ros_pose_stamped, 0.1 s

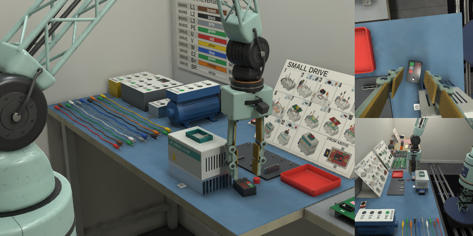R 704 64 74, 0 0 -100, -97 25 0, 58. Base. Camera -235 -977 734, 53 78 -34, 82 -57 -3
pose: {position: {x: 0.7041, y: 0.0638, z: 0.0744}, orientation: {x: -0.611, y: 0.792, z: 0.001, w: 0.000}}
gripper: {position: 0.0582}
base: {forward: 0.0000, left: 0.0000, turn_left: 0.000}

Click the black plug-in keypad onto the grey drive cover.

pose: {position: {x: 0.7036, y: 0.0638, z: 0.0709}, orientation: {x: -0.611, y: 0.792, z: 0.001, w: 0.000}}
